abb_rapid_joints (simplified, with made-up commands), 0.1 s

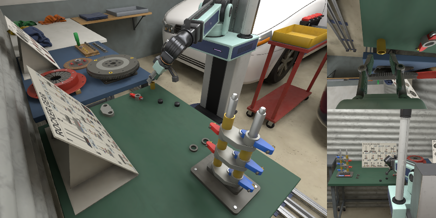R joints -21 82 23 23 -36 -88 101, 550 50 820, 14 -57 -81, 97 24 0, 40. Torso joints 586. Camera 1031 759 1264, -49 -63 -60, -78 62 -2
MoveAbsJ [-21.0,81.9,23.0,23.0,-35.6,-87.6,100.8], v10, fine, tool0;
g_MoveTo 40.4;
Set_torso [585.8];

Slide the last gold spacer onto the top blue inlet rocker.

MoveAbsJ [-21.1,79.6,25.5,25.5,-35.7,-86.2,101.9], v100, fine, tool0;
